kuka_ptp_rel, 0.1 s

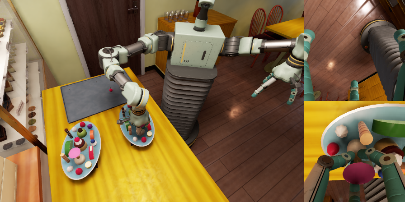R joints 95 43 -97 89 -118 106 10, 536 -264 110, -3 2 -100, -100 -3 3, 8, tips 0 -7 146, 13 8 146, -12 8 146. L joints 130 59 -102 112 -109 129 -62, 392 312 311, 0 0 -100, 35 -94 0, 142, tips 0 82 147, 71 -41 147, -71 -41 147. Torso joints 334. Base. Camera 939 -186 766, -67 -4 -74, -11 99 4

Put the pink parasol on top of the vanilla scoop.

R: PTP_REL {A1 0.11, A2 0.25, A3 0.13, A4 0.68, A5 -0.33, A6 -0.23, A7 0.53}
R: GRIP(9.4)
R: SET_thumb({thumb_x 0.0, thumb_y -2.1, thumb_z 1.0})
R: SET_index({index_x 1.1, index_y 1.0, index_z 0.1})
R: SET_middle({middle_x -2.1, middle_y 1.0, middle_z 0.1})
L: PTP_REL {A1 0.03, A2 0.04, A3 0.02, A4 0.07, A5 0.01, A6 0.02, A7 0.02}
